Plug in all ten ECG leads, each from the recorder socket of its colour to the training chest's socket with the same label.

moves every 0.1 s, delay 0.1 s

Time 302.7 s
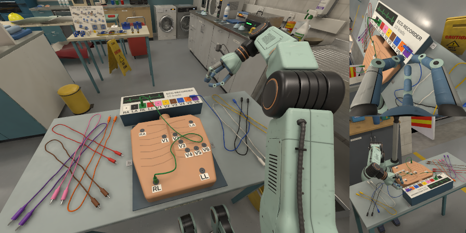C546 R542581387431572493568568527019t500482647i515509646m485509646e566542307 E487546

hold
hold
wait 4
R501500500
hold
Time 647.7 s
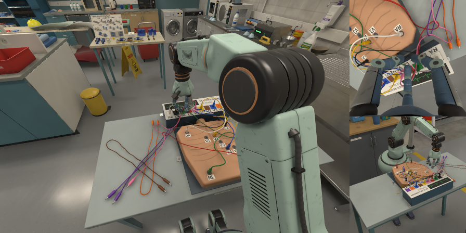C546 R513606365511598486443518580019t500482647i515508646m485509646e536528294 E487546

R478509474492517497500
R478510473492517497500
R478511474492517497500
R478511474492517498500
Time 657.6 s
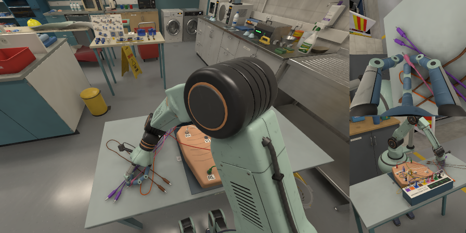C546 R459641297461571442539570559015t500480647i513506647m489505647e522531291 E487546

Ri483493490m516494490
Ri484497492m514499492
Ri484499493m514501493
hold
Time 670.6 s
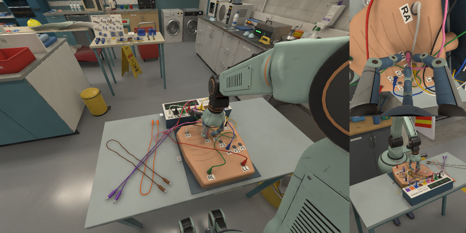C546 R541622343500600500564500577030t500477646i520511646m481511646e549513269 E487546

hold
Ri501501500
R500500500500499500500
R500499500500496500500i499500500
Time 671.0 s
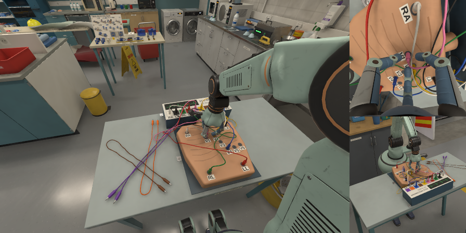C546 R541622343500600500564500577033t500477647i524513646m480512647e549513270 E487546

R500497500500494500500i498500501
R500495500500490500500i498499501
R500493500500487500500i498499500
R499492500500485500500i498499500
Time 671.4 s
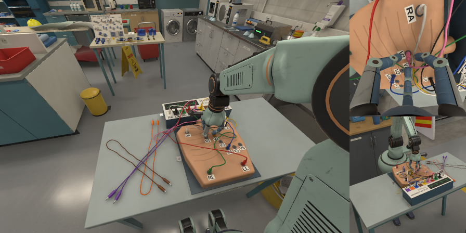C546 R541620343500600500554500584032t500477647i522513647m480512647e549513269 E487546

R499492500500485500500i498499500
R499493500500485500500m501500500
R498493501500485500500
R498492501500484500500
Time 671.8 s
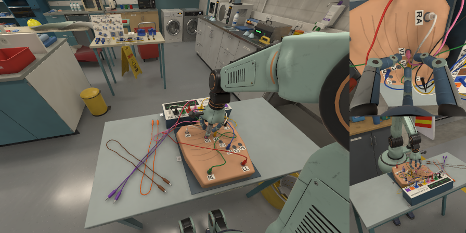C546 R541617343500600500533500594031t500477647i520512647m480512647e549513267 E487546

R498492500500485500500
R498494499500487500500
R498496500500489500500
R499498500500494500500
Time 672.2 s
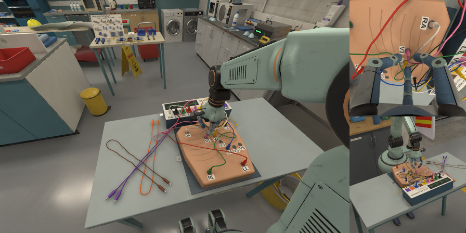C546 R540614343500600500512499599030t500477647i520512647m480512647e549512266 E487546

hold
R500500500
hold
R499499500t500505500i496497500m504497500
R494495497499499500500t500506498i493496497m506496498
R488492493498498500500t500504500i496498500m503498500
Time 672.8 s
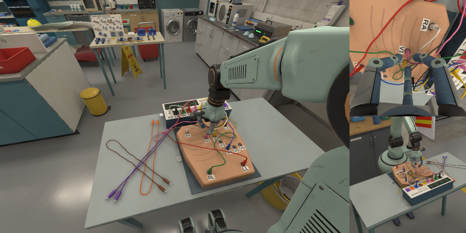C546 R539613343500600500509500600026t500479647i518510647m482511647e549512265 E487546

R482492489496494501500t500507497i492495496m508496496
R477495486492491501500t500499500i501501500m499500500
R472498484490489500500t500499501i502501501m499501501
R469501482489487499500
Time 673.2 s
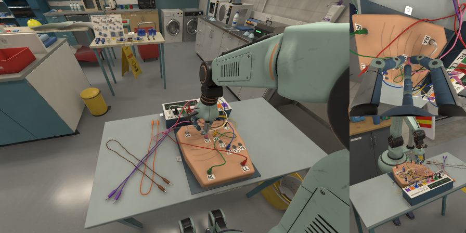C546 R531610337500600492499508600016t500483645i513507645m487508645e548512265 E487546

R467502481488486499500
R468503481488487499500
R468505481488487498500
R468507481488487498500
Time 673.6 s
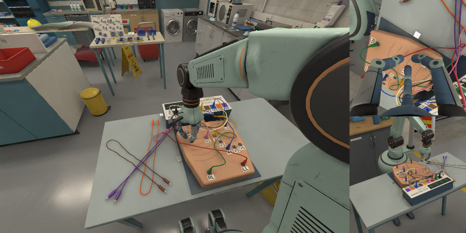C546 R517611329506597476480525595020t500482647i516509647m485509646e544514270 E487546

R467508481488486497500
R468509482489487497500
R468511481489487496500
R469513481489487495500
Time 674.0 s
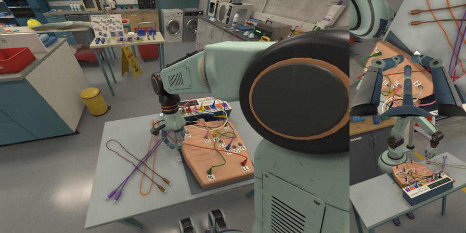C546 R503614320518591462463542583020t500482647i516509647m485509646e536519278 E487546

R468515482489486495500
R470517483490487495500
R471521483490487494500
R474523485491487493500
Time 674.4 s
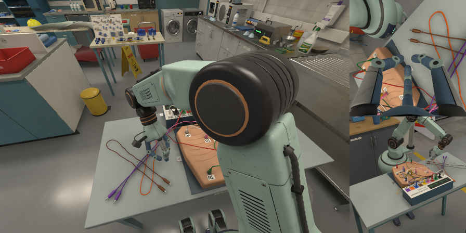C546 R490621312534582454452557567020t500482647i516509647m485509646e523527285 E487546

R479524488492488494500
R485524491493490495500
R491521495495493496500
R495518497497496497500
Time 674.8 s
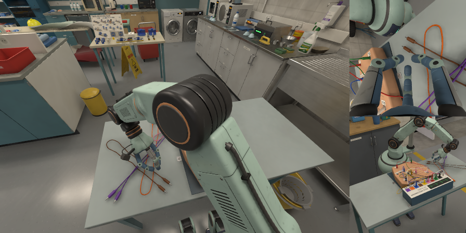C546 R482631307549572452448569551020t500482647i516509647m485509646e509538290 E487546

R498512498499498499500
R500507499
hold
hold
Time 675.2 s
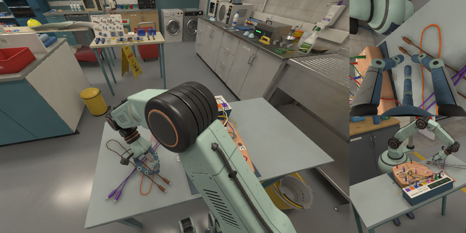C546 R481636306552571452448571548020t500482647i516509647m485509646e505542292 E487546

hold
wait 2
R506501497
R512502492
R517505489
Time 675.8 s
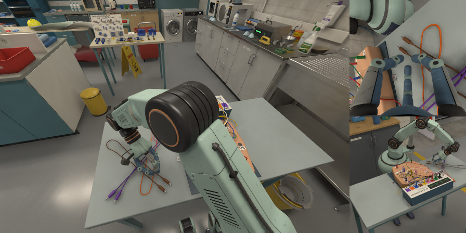C546 R482636306552571452448570548020t500482647i516509647m485509646e506542292 E487546

R520508487
R517510489
R513512492
R508511495
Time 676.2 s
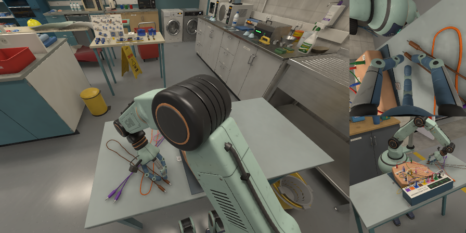C546 R490639301552571452448570548020t500482647i516509647m485509646e509538290 E487546

R504509497
R501505499
hold
hold
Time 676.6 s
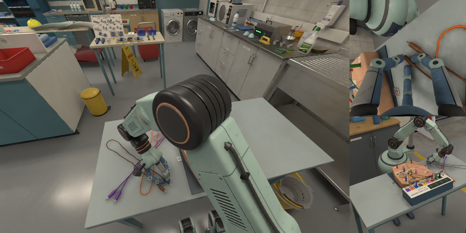C546 R492643300552571452448570548019t500482647i515507646m485507646e509538291 E487546

Ri500503501
hold
Ri496500501m504499501
Ri490497497m509497497
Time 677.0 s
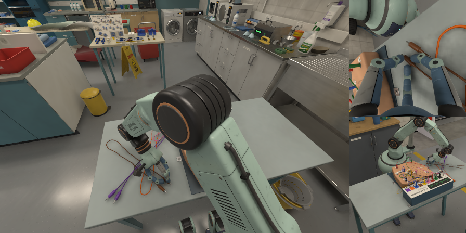C546 R492643300552571452448570548018t500482647i515507646m485507646e509538291 E487546

hold
Ri494499498m506499498
Ri495500498
Ri495501498
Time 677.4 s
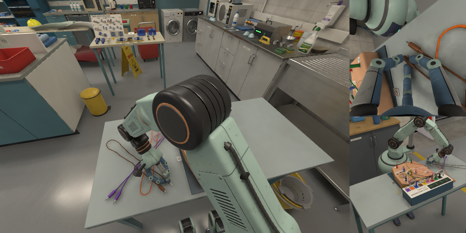C546 R492643300552571452448570548013t500482647i512505646m488505645e509538291 E487546

hold
hold
hold
hold
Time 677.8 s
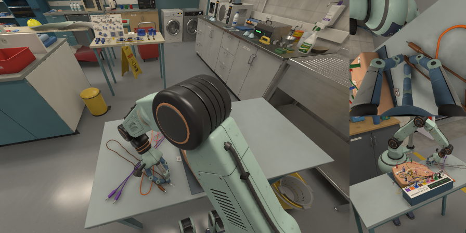C546 R492643300552571452448570548013t500482647i512506646m488505646e509538291 E487546

R500496500
R500492500
R500493500
hold
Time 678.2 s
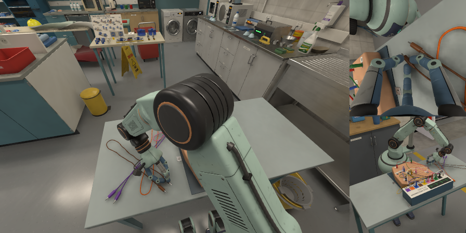C546 R492641300552571452448570548014t500482647i512506646m488506646e510537290 E487546

Ri495499498
hold
Ri491495497m509496497
Ri482491491m518492491
hold
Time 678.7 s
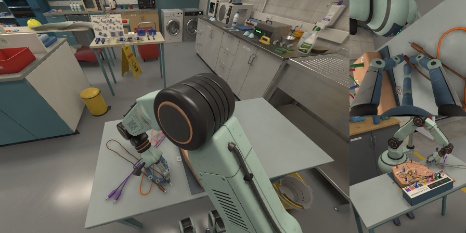C546 R492640300552571452448570548013t500482647i512506646m489505646e510537290 E487546

Ri484495491m516495491
Ri485499493m516499492
hold
hold
hold
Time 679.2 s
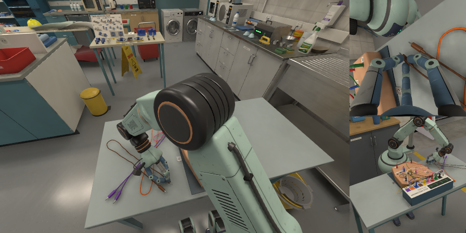C546 R492640300552571452448570548010t500482647i511501645m489501646e510537290 E487546

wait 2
R500493500
R501485501501500501500
R503476503504499504500
R507469506507498508500
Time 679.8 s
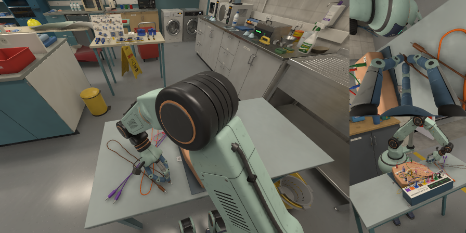C546 R492637300551572453448570549010t500482647i511501645m489501646e511535289 E487546

R512464512509497511500
R516462519511497513500
R521465524512497513500
R524469528512497514500
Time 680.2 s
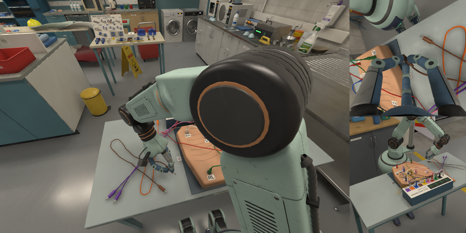C546 R497623305541584465436554555010t500482647i511501645m489501646e525522279 E487546

R526474531511497514500
R527478533511497514500
R528481534512496514500
R529484534512496515500
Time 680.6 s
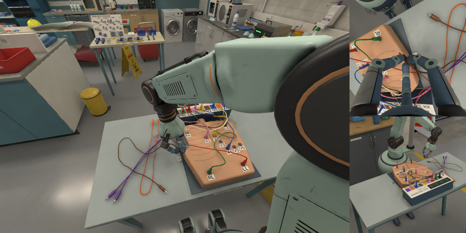C546 R507612319522596481424529559010t500482647i511501645m489501646e541514268 E487546

R530487535511497515500
R530489536511497515500
R530491536511497515500
R531492536511497515500
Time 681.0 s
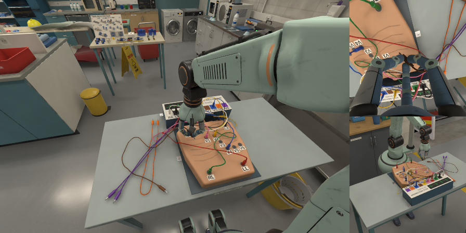C546 R520606334500600498418501557010t500482647i511501645m489501646e548511261 E487546

R531495536510496515500
R532496537510496515500
R532497538510497515500
R531498537510497516500
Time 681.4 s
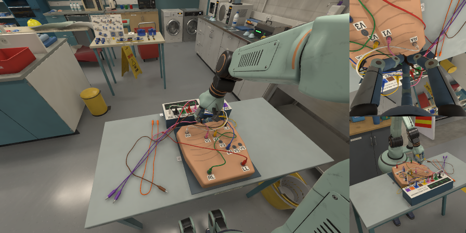C546 R533603351476596512418474551010t500482647i511501645m489501646e550511262 E487546

R531500537510496516500
R532502538510496516500
R531504538509497516500
R528507536508497516500
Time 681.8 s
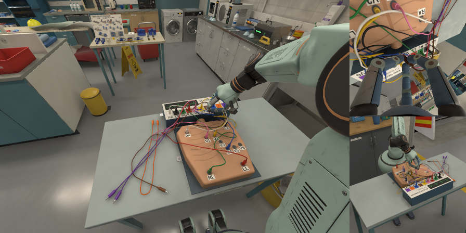C546 R546602367453586522425448541010t500482647i511501645m489501646e555516276 E487546

R521513533508497515500
R512517529507498513500
R503519524505498509500
R496518519503499505500
